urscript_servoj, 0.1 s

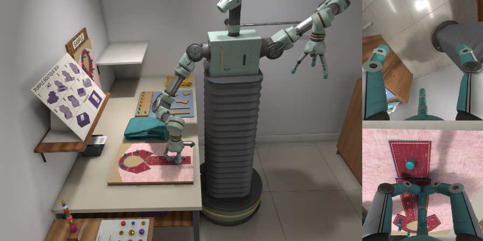R joints 17 36 -19 102 87 -136 104, 416 -356 39, 0 -9 -100, 85 -52 4, 7, tips 0 -13 131, 9 4 131, -11 5 132. L joints -4 127 24 125 -80 99 -78, 308 331 481, 0 0 -100, 0 -100 0, 142, tips 0 82 147, 71 -41 147, -71 -41 147. Torso joints 481. Base. Camera 1600 -279 1073, -84 -2 -55, 1 100 -5
servoj([0.2912, 0.6328, -0.3240, 1.7860, 1.5111, -2.3670, 1.8161]) # right
rq_move(242) # right
set_thumb([0.000, -0.013, 0.131]) # right
set_index([0.009, 0.004, 0.131]) # right
set_middle([-0.011, 0.005, 0.132]) # right
servoj([-0.0666, 2.2210, 0.4263, 2.1852, -1.3896, 1.7307, -1.3689]) # left
rq_move(0) # left
set_thumb([0.000, 0.082, 0.147]) # left
set_index([0.071, -0.041, 0.147]) # left
set_middle([-0.071, -0.041, 0.147]) # left
set_torso([0.481])
set_base([0.000, 0.000, 0.0000])

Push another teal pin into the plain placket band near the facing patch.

servoj([0.2875, 0.6267, -0.3203, 1.7771, 1.4972, -2.3588, 1.8021]) # right
rq_move(255) # right
set_thumb([0.001, -0.002, 0.122]) # right
set_index([-0.004, -0.004, 0.119]) # right
set_middle([-0.004, -0.002, 0.127]) # right
servoj([-0.0681, 2.2219, 0.4272, 2.1848, -1.3891, 1.7300, -1.3683]) # left
set_base([0.000, 0.000, -0.0001])
